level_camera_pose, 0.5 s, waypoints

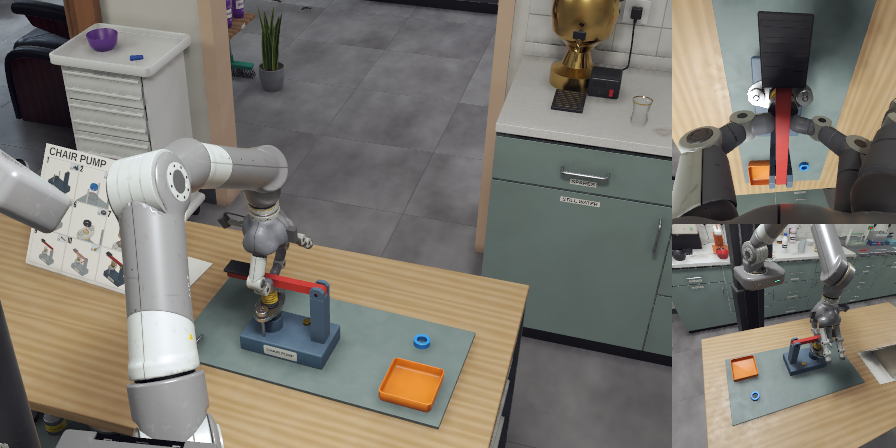R -141 1115 1469, 3 100 7, 37 -8 93, 14, tips 0 -22 159, 30 124 158, 0 16 160, -30 124 158. Camera 1285, 0 55 83, 100 1 0
R465779617503600507537492593014t500500500i500500500m500500500r500500500

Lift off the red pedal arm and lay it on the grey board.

R465779617503600507536492593000t500511494i500492507m500482490r500492507
